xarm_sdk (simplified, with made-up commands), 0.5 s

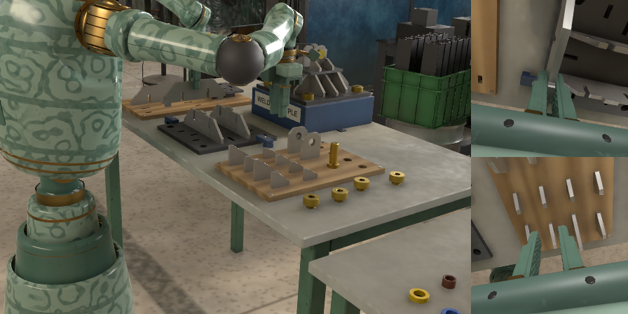R 448 -344 981, -1 -1 -100, 0 -100 1, 24. L 464 110 945, -1 0 -100, 0 -100 0, 8. Base. Camera -385 -1453 1376, 51 79 -35, 85 -53 2
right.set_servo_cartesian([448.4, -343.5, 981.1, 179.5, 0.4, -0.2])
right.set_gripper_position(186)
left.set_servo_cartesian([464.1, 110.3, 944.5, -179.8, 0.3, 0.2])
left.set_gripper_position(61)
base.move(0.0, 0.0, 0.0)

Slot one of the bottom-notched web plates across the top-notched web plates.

right.set_servo_cartesian([448.2, -343.6, 981.2, 179.6, 0.4, -0.2])
left.set_servo_cartesian([466.4, -28.5, 970.2, -180.2, 0.0, 0.1])
left.set_gripper_position(0)
base.move(0.0, 0.1, 0.0)
